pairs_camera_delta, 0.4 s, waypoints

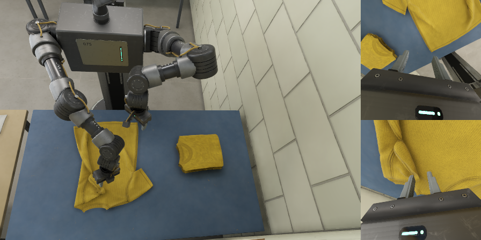R -363 301 1174, -30 64 71, 75 -30 59, 32. L -189 12 1088, -15 45 88, -75 -64 19, 60. Base. Camera 2075, 15 -45 -88

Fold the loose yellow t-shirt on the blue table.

R: position x=-71 y=-139 z=-30 rotation rx=+5.8 ry=+16.1 rz=+8.1 grip=+3 | L: position x=+0 y=+0 z=+0
